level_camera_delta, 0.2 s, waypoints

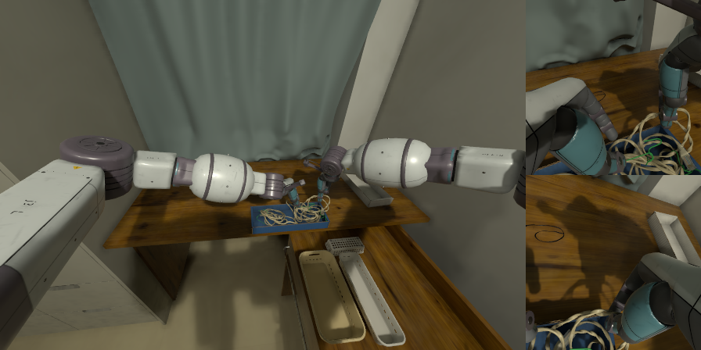R 272 573 612, -12 97 -22, 48 25 84, 0, tips 22 55 152, 24 73 154, 9 55 81. L 156 561 582, 49 87 1, -1 1 -100, 9, tips 21 -37 153, 23 -79 155, 9 -54 93. Base. Head 0 36. Camera 751, 0 58 81, 100 0 0

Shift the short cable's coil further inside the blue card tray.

R500499501499499501500t500503499i501497499m500500500 L507509501499499499501t500500500i499500500m499500500 B500500500
